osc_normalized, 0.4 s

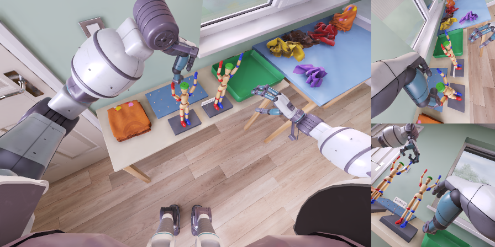R 581 -360 891, 56 65 -51, 34 39 86, 100, tips 22 -2 153, 34 118 154, 9 118 154. L 550 9 1092, -7 5 -100, -90 44 8, 26, tips 24 -26 133, 25 -90 135, 8 -55 92. Base. Camera 110 0 1518, 47 0 -88, 1 -100 0

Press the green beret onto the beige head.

[0.000, 0.000, 0.000, 0.000, 0.000, 0.000, -0.67, 0.000, 0.000, 0.000, 0.000, 0.000, 0.000, 0.000, 0.000, 0.000, -0.003, -0.002, 0.092, 0.000, 0.000, 0.000, 0.56, 0.000, 0.000, 0.000, 0.000, 0.000, 0.000, 0.000, 0.000, 0.000, 0.000, 0.000, 0.000]
